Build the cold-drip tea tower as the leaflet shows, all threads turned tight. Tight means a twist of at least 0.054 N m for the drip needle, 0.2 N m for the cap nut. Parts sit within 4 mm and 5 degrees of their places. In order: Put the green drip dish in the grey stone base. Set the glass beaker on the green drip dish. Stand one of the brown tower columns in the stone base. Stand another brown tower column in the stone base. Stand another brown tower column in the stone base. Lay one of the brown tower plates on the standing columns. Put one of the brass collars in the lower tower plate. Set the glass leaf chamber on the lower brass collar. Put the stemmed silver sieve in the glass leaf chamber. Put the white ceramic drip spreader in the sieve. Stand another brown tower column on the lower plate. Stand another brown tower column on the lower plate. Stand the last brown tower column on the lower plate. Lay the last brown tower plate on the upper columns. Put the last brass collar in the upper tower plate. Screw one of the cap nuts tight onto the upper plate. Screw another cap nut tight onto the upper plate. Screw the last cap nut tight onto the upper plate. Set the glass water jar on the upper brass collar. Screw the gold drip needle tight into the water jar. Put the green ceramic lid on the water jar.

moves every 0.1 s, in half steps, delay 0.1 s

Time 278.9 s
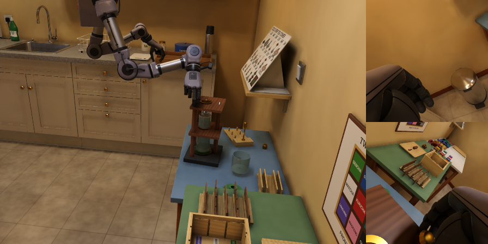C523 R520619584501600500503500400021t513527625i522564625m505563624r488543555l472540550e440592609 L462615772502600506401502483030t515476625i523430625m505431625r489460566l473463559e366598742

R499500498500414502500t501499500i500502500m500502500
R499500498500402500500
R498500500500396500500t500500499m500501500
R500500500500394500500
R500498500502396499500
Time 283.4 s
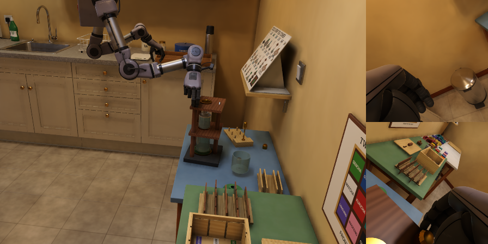C523 R519619584500600500494500400024t514526623i522567624m505564624r488542556l472540551e441592610 L461615772501600505401502483030t515476625i523430625m505431625r489460566l473463559e366598742

R500500500500458500500t500502500i500498500
R498502500500432500500
R498500500500410500500
R498500500500398500500t501499501i500503501m500502501r500499504l500498504
R498500500500398500500t501504499i500500501m500499500r500498509l501498508
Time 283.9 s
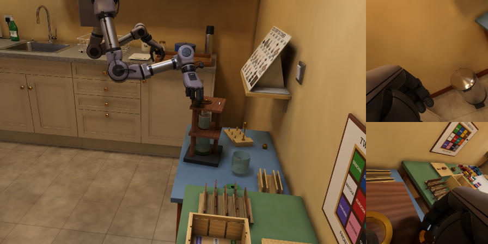C523 R519619584500600500548500412023t514527624i522565624m505564624r488542556l472540551e430593602 L461615772501600505401502483030t515476625i523430625m505431625r489460566l473463559e366598742

R500500500502398499500t501500501i500502501m500503501r500499507l500499505
R500498500502394499500r500499506l500499505
R500498500502394500500t500500501i500501500m500502501
R500500502502396500500
R500500502502404499500
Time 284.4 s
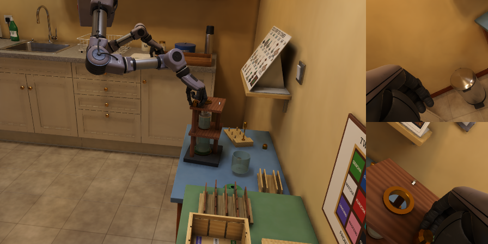C523 R519620584499600499599500488026t515526625i522567626m505567625r489540566l473537559e416573570 L461615772501600505401502483030t515476625i523430625m505431625r489460566l473463559e366598743

R500498500504414499500
R500500500504416501500
R501500496502418500500
R500500498500420500500
R500500500500412500500
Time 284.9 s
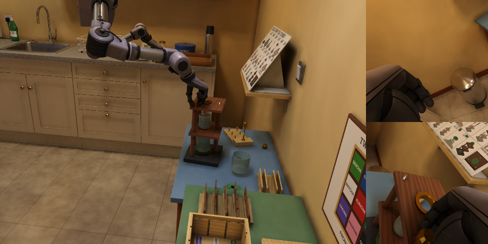C523 R519620584500600499578501562025t516527625i522567625m505567626r489540566l473537559e422552556 L461615772501600505401502483030t515476625i523430625m505431625r489460566l473463559e366598742

R500500502501402502500
R499498504503398503500i500499500
R499498504501396502500t500503500m500498500
R501498502500410502500t500502500
R501500504500432502500t500510498i500495499m500495499r500500499l500500499
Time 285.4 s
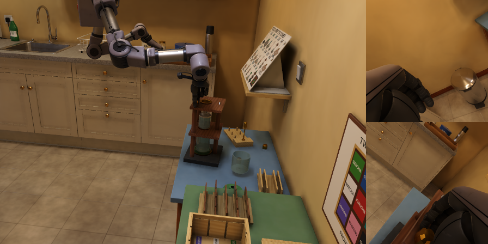C523 R519619584501600500502500600023t515528625i522568626m505566626r489540566l473537559e440565570 L461615772501600506401502483030t515476625i523430625m505431625r489460566l473463559e367598742

R500500502500476502500t502522493i499488497m500490496r500500497l500500498
R498500501500526502500t503530488i499485495m500486494l500500497
R498500501500566502500t502527489i499487496m500489495r500500497
R500500500502588500500t503525491m500490496r500500497l500500498
R500500500502602500500t503523492i499489497l500500498
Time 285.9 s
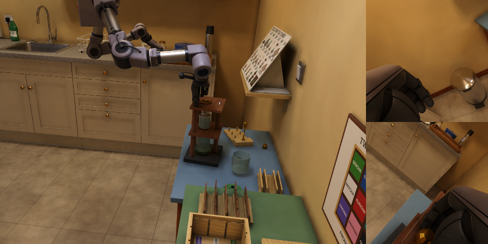C523 R519620584500600499505501600017t514532624i522565625m505563625r489540563l473537557e442566572 L461615772501600505401502483030t515476625i523430625m505431625r489460566l473463559e366598742

R500500500500602500500t503520493i499490497m500491497r500500497l500500498
R500500500500598498500t503518494i499491497m500493497r500501497l500500498
R500500500500588498500t502516495i499492498m500494498l500501498
R501500502502584499500t502514496r500501498l500501498
R501498502501582496500m500494498r500501498l500501498
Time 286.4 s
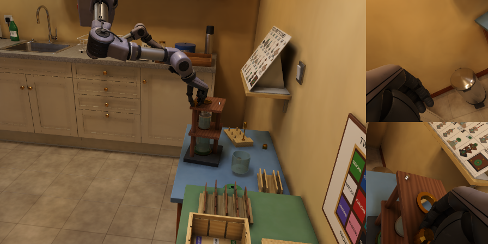C523 R519620584499600499585502553018t515531624i522565625m505563625r488541558l473538553e423553557 L461615772501600505401502483030t515476625i523430625m505431625r489460566l473463559e366598743

R501498502501586496500i499493498m500495498
R502500500500592498500t502514496r500501499l500501499
R502500500500600500500t502513496i500494498m500496498r500502499
R502498500498604500500t502512497l500501499
R502498499498606500500m500497499l500501499
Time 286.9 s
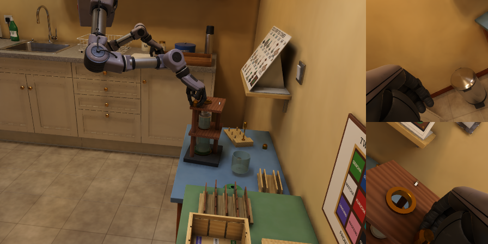C523 R519620584500600501596500473018t515530625i522565625m505563625r488543556l473539551e415570567 L461615772501600506401502483030t515476625i523430625m505431625r489460566l473463559e366598742

R502498499498606500500t502515496m500496499
R502498499498604501500t502516495i499493499l500501500
R502500499498604501500i499494499
R502498499498602501500t502513496i500495499m500497499
R502498499498586501500t501505499i500499499m500499499
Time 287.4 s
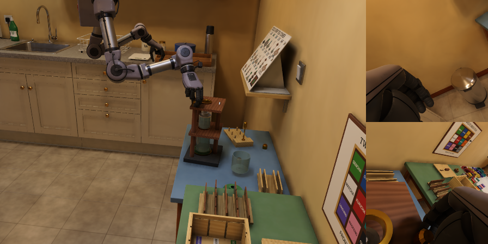C523 R519620584501600501534501406018t515530625i522564625m505562625r488543555l472540551e429592600 L461615773501600506401502483030t515476625i523430625m505431625r489460566l473463559e366598742

R502498500499564504500t501500500i500501500m500501500
R500498498500516502500t501500500i500501500
R500500498500470502500t501500500i500501500m500501500
R498502500500432502500t501500500i500502500m500501500
R500500500500410502500t500499500i500503500m500502500
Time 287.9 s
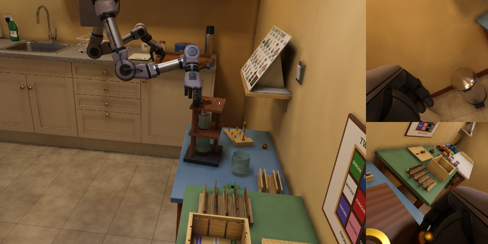C523 R519619584500600500516500401022t515527625i522565625m505564625r488543555l472540551e437593608 L461615772501600505401502483030t515476625i523430625m505431625r489460566l473463559e366598742

R498500500500398500500i500501500m500502500
R498500500500394500500
R500500500500396498500t500500499i500498500
R500500500502396499500
R498500500502398500500
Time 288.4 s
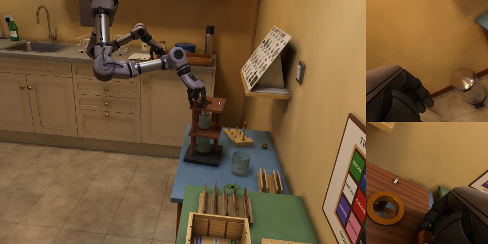C523 R520620584500600499588499453025t515526625i522566625m505566625r488543555l472540551e419585583 L461615772501600505401502483030t515476625i523430625m505431625r489460566l473463559e366598743

R500498502502398500500
R500498502502404500500l500499500
R500498498502412499500
R500500498502418500500
R501500496502420500500
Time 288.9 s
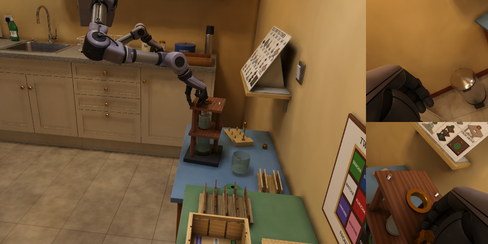C523 R519620584500600499593500538025t515526624i522566625m505566625r488543555l472540551e418556558 L461615772501600505401502483030t515476625i523430625m505431625r489460566l473463559e366598742

R500498498502418500500
R500498498502410500500
R500500502501402502500
R501498504501396502500i500498499
R500498502502398500500t500501500i500499499m500499500r501497511l501498509
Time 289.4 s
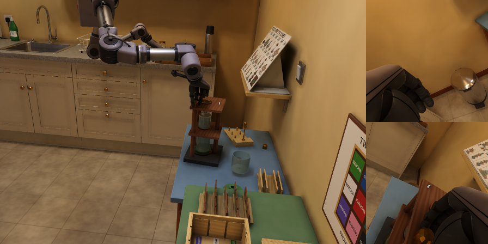C523 R519620584501600499536500593025t515526624i522567625m505566625r488543555l472540551e431559562 L461615772502600506401502483030t515476625i523430625m505431625r489460566l473463559e366598742

R500498502500410500500t500504500m500496500
R500498502500436502500i500501500
R500500502499482504500t500502500i500502500m500500501l500500502
R500500502499530504500t500509497i500497499m500497498r500500499l500500499
R498500500500568502500t502523492i499489497m500491495r500500497l500500497
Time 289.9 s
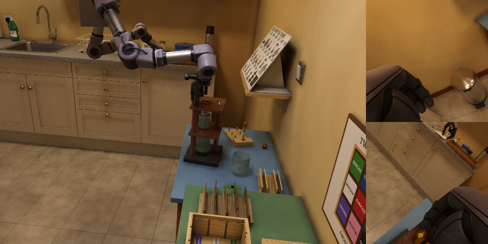C523 R520619584501600500487500599022t516528624i522568625m505564625r489540566l473537560e448568577 L462615772502600506401502483030t515476625i523430625m505431625r489460566l473463559e366598742

R498500500500590500500t504532486i499484495m500485492
R498500500500602498500t505534484i499484495m500484492r500500497l500500497
R500498500500602498500t505536482i499482494m500482492r500500497
R500498500502596499500l500500498
R500498502502588499500t505534484m500483492r500500497l500500498
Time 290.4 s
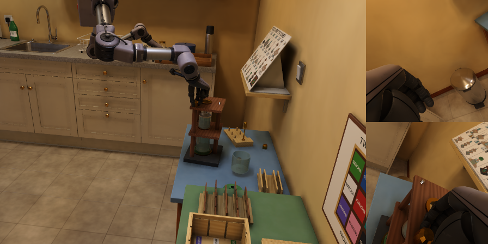C523 R519620584499600499565502576016t515532623i522565624m505563624r489540561l473537556e428557560 L461615772501600505401502483030t515476625i523430625m505431625r489460566l473463559e366598743

R501498502500584498500t505531486i499484495m500484493l500500498
R501498502500584498500t504528488i499486496m500486494r500501497l500501498
R501498502500586498500t504525489i499488496m500488494r500501497l500501498
R503498503500594498500t503522491i499489496m500489495
R504498501500600498500t503520493i499490497m500491496r500501498l500501499
